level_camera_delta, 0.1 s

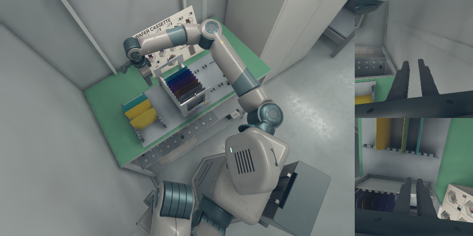R -256 854 561, 0 100 0, -53 1 85, 12. L -160 645 -62, -41 90 -18, -54 -39 -74, 20. Base. Camera 1948, -11 92 37, 99 12 0

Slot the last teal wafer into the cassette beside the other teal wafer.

R447525468500500501500 L500500500500500500500 B500500500
